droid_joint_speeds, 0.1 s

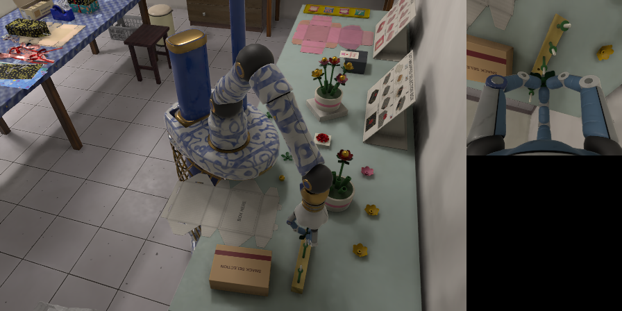R joints 14 34 9 101 -7 46 -31, 531 -61 163, 0 0 -100, 87 49 0, 9, tips 0 -14 132, 11 6 132, -10 5 133. Torso joints 594. Base. Camera 892 -553 1085, -59 40 -70, 60 80 -5

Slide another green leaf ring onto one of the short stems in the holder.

[-0.10, -0.01, -0.08, 0.13, -0.10, -0.24, 0.12, 1.00, 0.000, 0.000, 0.000, 0.000, 0.000, 0.000, 0.000, 0.000, 0.000, 0.000, 0.000, 0.000, 0.00]
